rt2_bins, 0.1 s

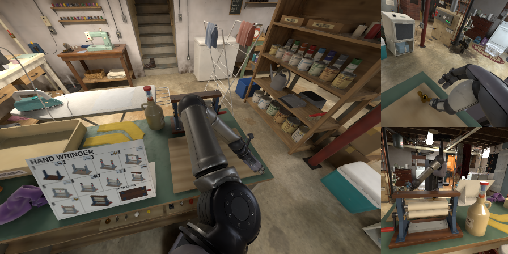R -7 -521 72, -24 -44 -86, -89 46 1, 30, tips 12 18 105, 20 61 105, 5 61 105, -8 34 55. Base. Head -56 46. Camera 96 -70 682, 39 -58 -72, -83 -56 0

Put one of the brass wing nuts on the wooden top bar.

0 128 128 128 128 128 128 160 128 128 128 128 128 128 128 128 128 128 128 128 128 128 128 128 128
